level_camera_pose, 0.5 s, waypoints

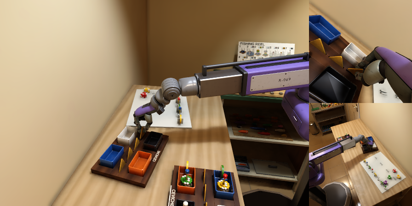R -47 539 793, 0 100 1, -96 0 29, 1, tips 15 41 122, 24 58 122, 6 55 123, -8 31 75, -18 31 67. Base. Camera 599, 0 46 89, 100 -1 0
R488635448500600501404500529001t500500500i500500500m500500500r500500500l500500500 B500500500

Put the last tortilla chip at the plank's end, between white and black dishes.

R488637448498600506402497519000t500501499m500499500r500500501l501500502
